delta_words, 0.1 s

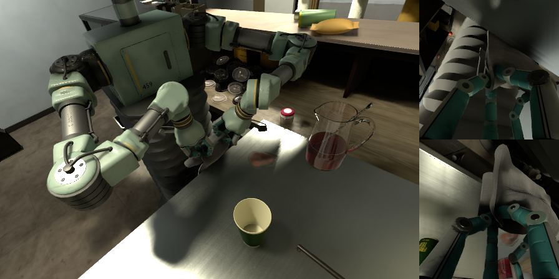R -112 518 488, 13 99 3, 68 -11 73, 14, tips 0 5 144, 16 12 144, -14 15 144. L -26 516 573, -47 83 31, 20 44 -88, 13, tips 0 19 144, -6 1 143, -18 -6 144. Camera 1519, -10 68 73, 99 15 0

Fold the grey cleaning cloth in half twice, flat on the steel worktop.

R right 26 down 18 near 24 tipnear 4 tipright 4 open 2t500520484i474482481m522480482 L right 26 down 18 near 24 tipnear 3 tipright 3 open 5t500479488i476516473m529513481
